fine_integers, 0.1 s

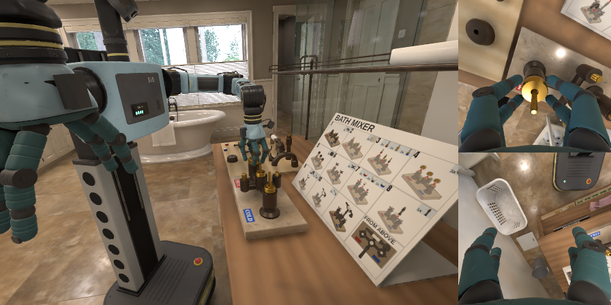R 344 -429 304, 0 0 -100, 0 100 0, 112, tips 19 -66 131, 19 66 131, -19 66 131, -19 -66 131. L 453 97 124, 0 0 -100, 72 -69 0, 36, tips 18 26 131, 19 -26 131, -19 -27 131, -19 27 131. Base. Camera 586 -578 416, -30 89 -36, 95 29 -7
34443,-42920,30387,16,-31395,-32,11170,1859,-6585,13116,1857,6569,13122,-1857,6569,13122,-1857,-6569,13122,45258,9705,12393,28893,12281,-51,3591,1845,2632,13056,1857,-2578,13066,-1857,-2650,13059,-1857,2653,13084,0,0,0

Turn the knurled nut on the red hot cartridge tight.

34437,-42911,30395,15,-31392,-19,11170,1859,-6583,13116,1857,6567,13123,-1857,6567,13123,-1857,-6567,13123,45269,9819,12327,23863,20411,-40,3598,1890,2610,13052,1857,-2563,13059,-1857,-2665,13051,-1857,2651,13043,-7,-16,-1
